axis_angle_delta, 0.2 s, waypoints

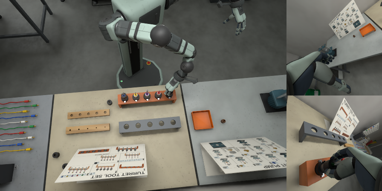R 475 -95 147, 0 0 -100, 8 -100 0, 27, tips 13 19 105, 20 59 105, 5 60 106, -8 36 47. L 430 346 354, 0 0 -100, -100 0 0, 81, tips 13 10 103, 18 -89 104, 3 -89 105, -11 -90 102. Base. Camera 664 -446 1087, -27 20 -94, 60 80 0

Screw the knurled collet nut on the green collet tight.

right position: -0.1 0.0 0.0; rotation: -0.08 0.07 0.99 0.8; gripper: 2.9; thumb: -0.1 0.0 0.0; index: 0.0 0.0 0.0; middle: 0.0 0.1 0.0; ring: 0.0 0.0 0.0
left position: 0.0 0.0 0.0
base: 0.0 0.0 0.0
